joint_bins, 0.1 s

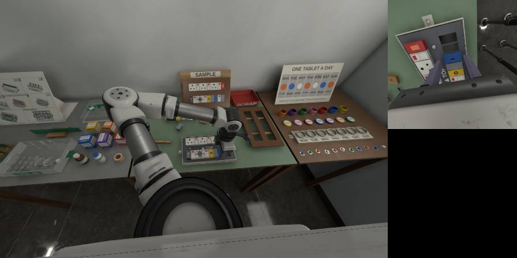R joints -36 97 102 133 93 76 -8, 544 -166 68, 0 1 -100, -100 -2 0, 52. Torso joints 661. Base. Head -4 53. Camera 245 -6 645, 61 -5 -79, -8 -100 0

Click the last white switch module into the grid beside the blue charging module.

130 128 126 122 125 129 115 120 128 128 128 128 128 128
